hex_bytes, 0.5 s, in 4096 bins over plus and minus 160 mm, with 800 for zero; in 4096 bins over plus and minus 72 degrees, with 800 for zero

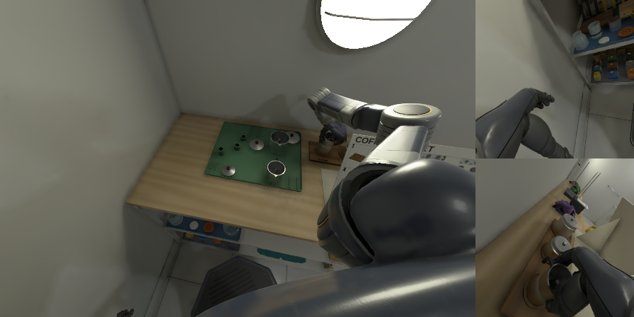R 421 575 541, 2 100 1, 97 -1 -26, 46, tips 7 13 123, 25 73 125, 6 75 125, -10 44 56, -22 42 51. L -375 858 -123, 0 100 1, 50 0 -87, 96, tips 15 12 123, 21 -106 124, 4 -106 125, -13 -107 122, -28 -104 102. Base. Camera 1459, 0 80 61, 100 0 0

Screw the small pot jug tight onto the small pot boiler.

7F77FD8038057FBAB7AD7800800800800800800800800800800800800800800800800800800800800800000800800800800800800800800800800800800800800800800800800
